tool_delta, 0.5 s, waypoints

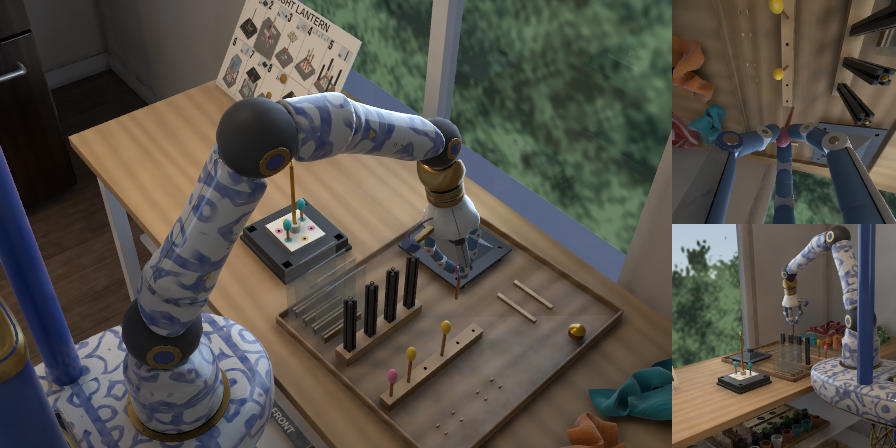R 204 937 899, 23 97 -7, -19 12 97, 11, tips 0 -14 146, 11 7 146, -11 7 146. Base. Camera 1135, 0 68 73, 100 0 0

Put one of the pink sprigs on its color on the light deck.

R536594398500501496489t500513494i484490490m516490490 B500500500
